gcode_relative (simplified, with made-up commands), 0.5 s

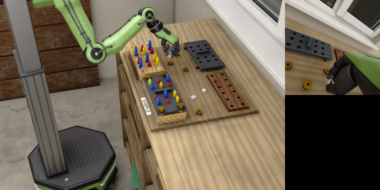R 505 -328 107, 0 0 -100, 79 -61 0, 10, tips 16 33 124, 24 57 125, 7 58 126, -10 41 59. Base. Camera -201 -1744 1060, 29 74 -60, 92 -39 -4

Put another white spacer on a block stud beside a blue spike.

G91 G1 X-14.6 Y87.6 Z24.4 A0.0 B0.0 C18.5 S0.0
